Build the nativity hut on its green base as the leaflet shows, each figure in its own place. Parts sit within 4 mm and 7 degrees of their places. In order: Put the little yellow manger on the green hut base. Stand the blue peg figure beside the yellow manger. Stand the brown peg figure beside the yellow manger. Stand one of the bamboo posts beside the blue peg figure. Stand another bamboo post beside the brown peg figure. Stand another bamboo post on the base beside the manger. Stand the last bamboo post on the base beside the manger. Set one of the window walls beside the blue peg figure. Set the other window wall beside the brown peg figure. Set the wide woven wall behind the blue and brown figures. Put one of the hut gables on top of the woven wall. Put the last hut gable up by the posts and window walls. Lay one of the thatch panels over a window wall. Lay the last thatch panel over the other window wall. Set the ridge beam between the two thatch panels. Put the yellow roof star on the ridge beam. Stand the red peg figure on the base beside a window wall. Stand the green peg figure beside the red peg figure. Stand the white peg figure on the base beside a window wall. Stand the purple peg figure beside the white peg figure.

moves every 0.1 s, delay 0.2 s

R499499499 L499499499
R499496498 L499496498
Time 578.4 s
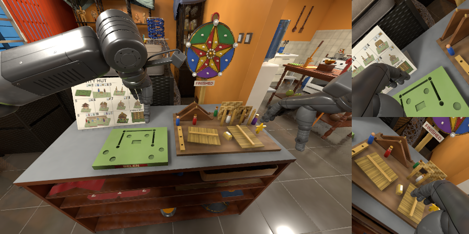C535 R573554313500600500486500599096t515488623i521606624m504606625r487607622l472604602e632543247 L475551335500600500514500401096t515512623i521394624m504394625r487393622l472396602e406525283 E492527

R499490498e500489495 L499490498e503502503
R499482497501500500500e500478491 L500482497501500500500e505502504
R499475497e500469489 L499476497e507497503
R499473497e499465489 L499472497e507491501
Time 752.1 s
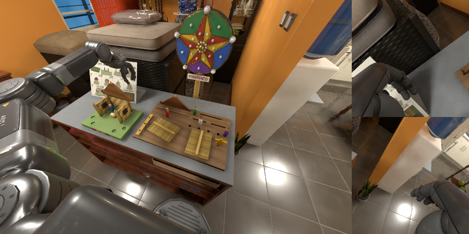C547 R623535286500600500550500587096t515488623i521606624m504606625r487607622l472604602e619512190 L435590410502600502464503407030t515476625i524430626m506431625r490460566l478461560e395549316 E520546

L558513504
L557513504
L557513504500500501500
L557512504e539501518
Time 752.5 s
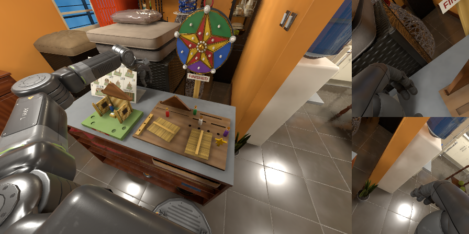C547 R623535286500600500550500587096t515488623i521606624m504606625r487607622l472604602e619512190 L459595411502600502464503407030t515476625i524430626m506431625r490460566l478461560e407551324 E520546

L556512504e540501516
L556514504e544503515
L547521503500501500500
L535528502
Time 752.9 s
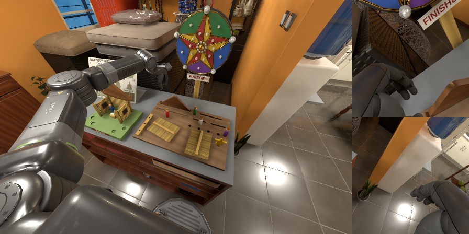C547 R623535286500600500550500587096t515488623i521606624m504606625r487607622l472604602e619512190 L482601413501600502464502407030t515476625i524430626m506431625r490460566l478461560e423552331 E520546

L519534500
L508529500
L501518500
L499507499
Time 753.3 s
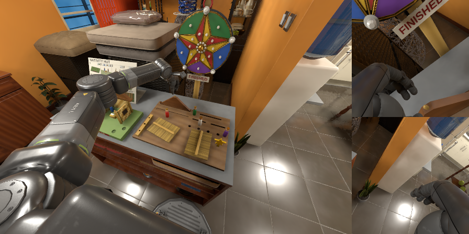C547 R623536286500600500550500587096t515488623i521606624m504606625r487607622l472604602e618512190 L495614414501600501463501407030t515476625i524430626m506431625r490460566l478461560e433558333 E520546

hold
hold
hold
hold
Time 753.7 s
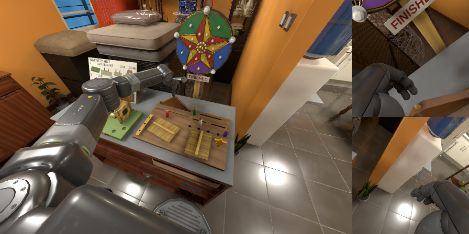C547 R623536286500600500550500587096t515488623i521606624m504606625r487607622l472604602e619512190 L496617414501600502463502407030t515476625i524430626m506431625r490460566l478461560e433560333 E520546

L498498500
L497498499
hold
L498499499
hold
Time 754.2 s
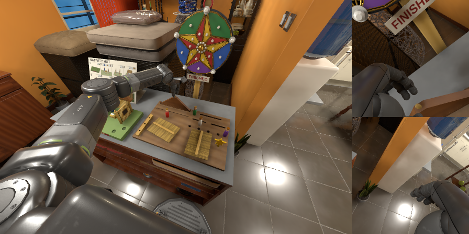C547 R623536286500600500550500587096t515488623i521606624m504606625r487607622l472604602e619512190 L495617414501600502463502407030t515476625i524430626m506431625r490460566l478461560e433559333 E520546

hold
L500504500
L500510500501500500500
L500517500
L499520499
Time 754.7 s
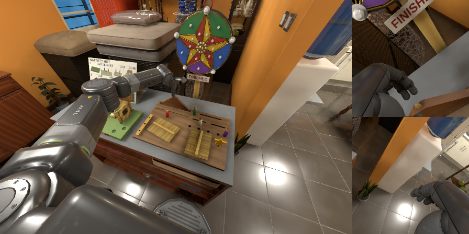C547 R623536286500600500550500587096t515488623i521606624m504606625r487607622l472604602e619512190 L495619414501600502463502407030t515476625i524430626m506431625r490460566l478461560e433561333 E520546

L499519499
L499513500e502503500
L499507499
hold
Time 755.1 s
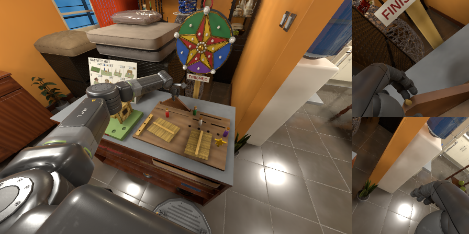C547 R623536286500600500550500587096t515488623i521606624m504606625r487607622l472604602e619512190 L495626414501600502463503407030t515476625i524430626m506431625r490460566l478461560e434564333 E520546

hold
hold
hold
Lt500494500i500506500m500504500
hold
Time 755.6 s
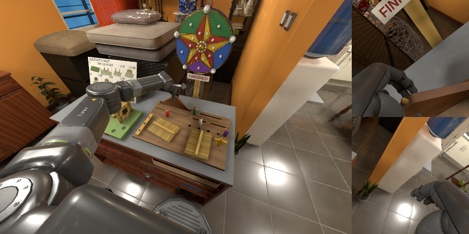C547 R623535286500600500550500587096t515488623i521606624m504606625r487607622l472604602e618512190 L495626414501600503463503407030t515476625i524430626m506431625r490460566l478461560e434563333 E520546

Lt500495500i500506500m500504501
Lt500495500i500507500m500504501
Lt500496500i500506500m500505500
Lt500495500i500507500m500506500
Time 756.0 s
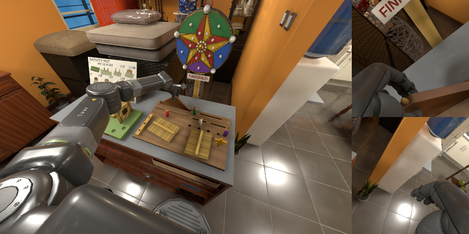C547 R623535286500600500550500587096t515488623i521606624m504606625r487607622l472604602e618512190 L495626414501600503463503407017t515469625i524438626m506436626r490460566l478461560e434563333 E520546

Lt500500499i500502499m500506499
Lt500498499i499503499m500501499
Lt501489497i499506498m500503498l501500499
Lt501482495i498509498m500505498r500500497l501500497
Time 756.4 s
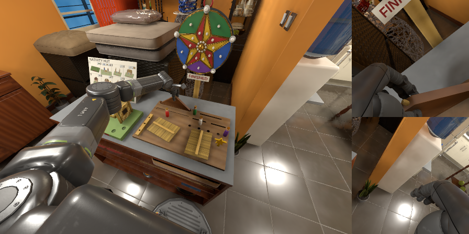C547 R623535286500600500550500587096t515488623i521606624m504606625r487607622l472604602e618512190 L495626414501600503463503407014t515470625i524441626m506441626r490460566l478461560e434563333 E520546

Lt502478493i498512496m500508496
Lr500500497l501500497
L499495500r500500497l501500497
L499488500
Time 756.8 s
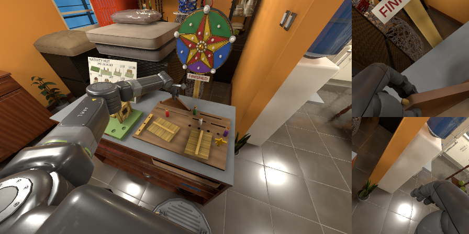C547 R623535286500600500550500587096t515488623i521606624m504606625r487607622l472604602e618512190 L495626414501600503464503407011t515467625i524442626m506441625r490460563l479461557e434563333 E520546

L498476496r500500497l500500498
L496464489r500500497l500500498
L493458479
L490458470
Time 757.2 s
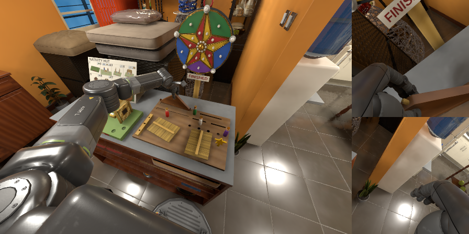C547 R623535286500600500550500587096t515488623i521606624m504606625r487607622l472604602e618512189 L495618412501600503463503407011t515467625i525442626m507441625r491460559l479461554e430559332 E520546

L489466469r499499499l500499499
L492475475e478486493
L495486485e488490496
Lt503480493r500499499l500499499
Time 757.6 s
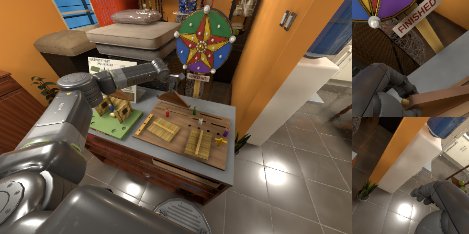C547 R623535286500600500550500587096t515488623i521606624m504606625r487607622l472604602e619512190 L491605402501600503464503407011t515467625i525442626m507441625r490460558l479460552e419553330 E520546

hold
hold
Lm499508497r500498499l500499499
hold
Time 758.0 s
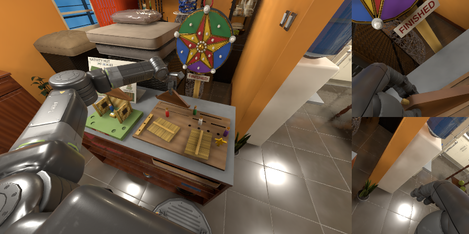C547 R623535286500600500550500587096t515488623i521606624m504606625r487607622l472604602e618512190 L491603400501600503463503407011t515467625i525442626m507441625r490459557l478459551e418551329 E520546

B500506500
B500518500
B500531499
B499542499
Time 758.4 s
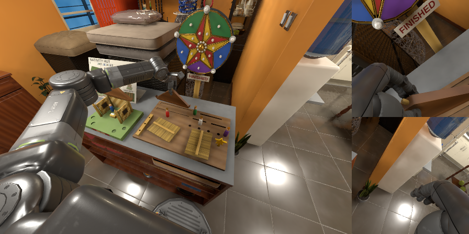C547 R623536286499600500550500587096t515488623i521606624m504606625r487607622l472604602e616512191 L490603400500600503463503407011t515467625i525442626m506441625r490457556l478458551e416551330 E520546

B499550499
B499558500
B499561499
B499561499
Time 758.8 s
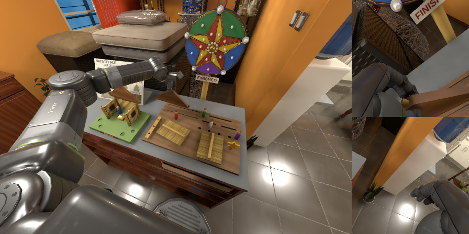C547 R622535286500600500550500587096t515488623i521606624m504606625r487607622l472604602e618511190 L490604400501600502464503407011t515467625i525442626m506441625r490457556l478458551e417551329 E520546

L502498498 B499559499
Lt504480493 B499555499
B499548499
B500538500
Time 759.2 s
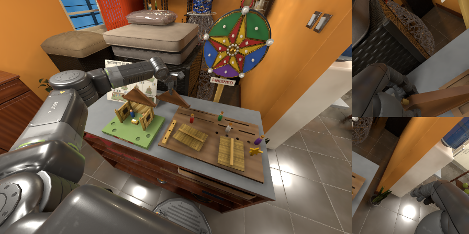C547 R623535286500600500550500587096t515488623i521606624m504606625r487607622l472604602e619512190 L491604400501600502463503407011t515467625i525442626m506441625r490457556l478458551e418551329 E520546

B500528500
B500515500
hold
hold
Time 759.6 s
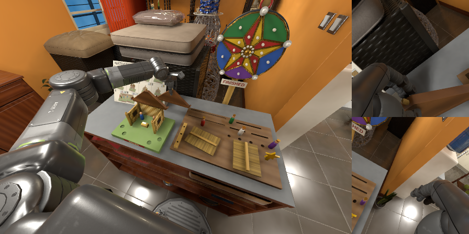C547 R624535285501600500550500587096t515488623i521606624m504606625r487607622l472604602e621512189 L492604400501600502463503407011t515467625i525442626m506441625r490457556l478458551e420551329 E520546

hold
hold
hold
hold
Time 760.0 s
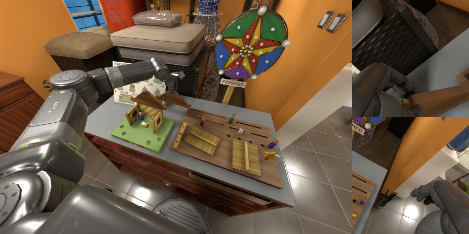C547 R623536286500600500550500587096t515488623i521606624m504606625r487607622l472604602e618512190 L491603400500600503463503407011t515467625i525442626m506441625r490457556l478458551e417551330 E520546

hold
hold
hold
hold
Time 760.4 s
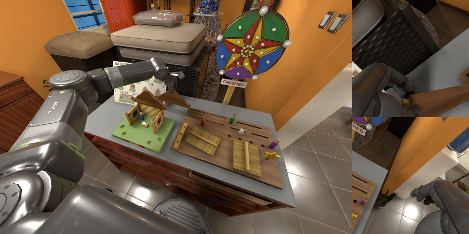C547 R623535286500600500550500587096t515488623i521606624m504606625r487607622l472604602e619512190 L491604400501600502463503407011t515467625i525442626m506441625r490457556l478458551e418551329 E520546

L497491497
L494482495501501501500
L489467491501502502500
L486457486501503502500
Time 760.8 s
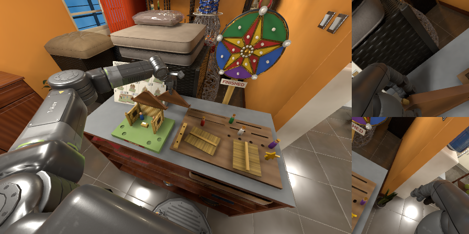C547 R623535286500600500550500587096t515488623i521606624m504606625r487607622l472604602e618512190 L490600399500600503463503407011t515467625i525442626m506441625r490457556l478458551e416550329 E520546

L484449484501503503500
L482448482500503503500e484478490
L480448481499502503500e486476490
L477452480497502503500
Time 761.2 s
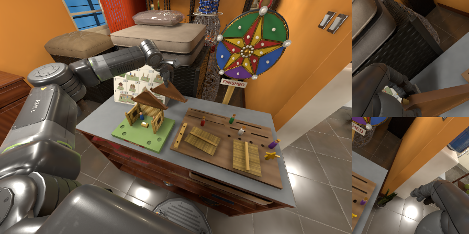C547 R623535286500600500550500587096t515488623i521606624m504606625r487607622l472604602e619512190 L484581393497600505459503409011t515467625i525442626m506441625r490457556l478458551e410543325 E520546

L472457477493501503500
L466467474490499503500
L462486470491498501500
L460505467494497500500
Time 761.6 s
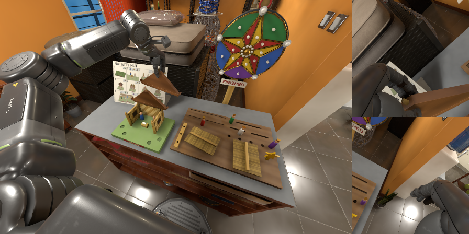C547 R623535286500600500550500587096t515488623i521606624m504606625r487607622l472604602e619512190 L473564384493600497458494409011t515467625i525442626m506441625r490457556l478458551e403536321 E520546

L461521467498497498500
L463529467502497497500
L467534469505498496500
L471534472506498496500
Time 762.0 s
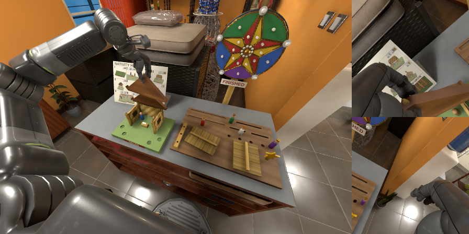C547 R623535286500600500550500587096t515488623i521606624m504606625r487607622l472604602e619512190 L457571370495600494462492408011t515467625i525442626m506441625r490457556l478458551e387542309 E520546

L476533477505499497500
L483531483504499498500
L489527489502499498500
L494521494501500499500
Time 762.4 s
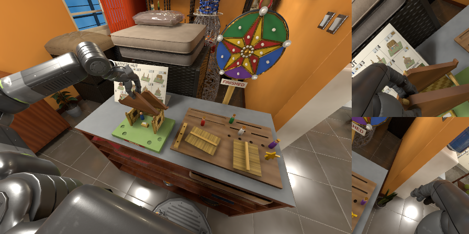C547 R623535286500600500550500587096t515488623i521606624m504606625r487607622l472604602e619512190 L448585361500600501464501407011t515467625i525442626m506441625r490457556l478458551e375549293 E520546

L498511498
L500504500500500500500
hold
hold
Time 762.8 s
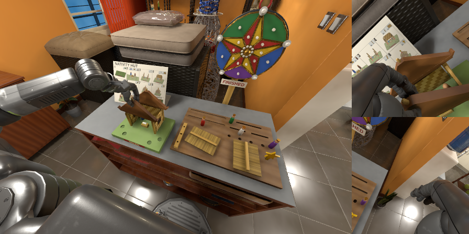C547 R623535286500600500550500587096t515488623i521606624m504606625r487607622l472604602e619512190 L446591359501600502464503407011t515467625i525442626m506441625r490457556l478458551e373550289 E520546

hold
hold
L501499501
L501499502
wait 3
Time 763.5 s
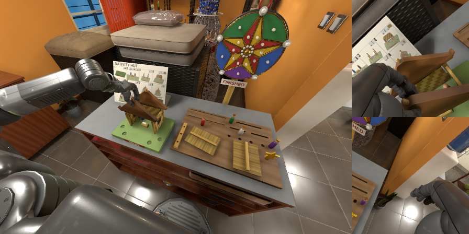C547 R623535286500600500550500587096t515488623i521606624m504606625r487607622l472604602e619512190 L446590360501600502464503407011t515467625i525442626m506441625r490457556l478458551e373550290 E520546

L501500500500499500500
L501501501
L500503502500498500500
L500503502499497500500
L500503501
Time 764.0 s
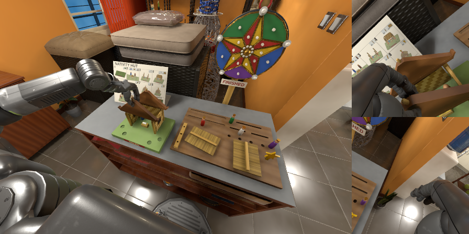C547 R623535286500600500550500587096t515488623i521606624m504606625r487607622l472604602e619512190 L446591360501600502465503406011t515467625i525442626m506441625r490457556l478458551e373550290 E520546

hold
L500501501t504479493i497512495
L500501501
L500502500
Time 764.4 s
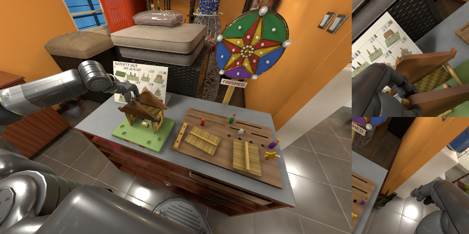C547 R623535286500600500550500587096t515488623i521606624m504606625r487607622l472604602e619512190 L446592360501600502467502406011t515467625i525442626m506441625r490457556l478458551e374550290 E520546

L501502500
L501502500
L501502500
L500502500
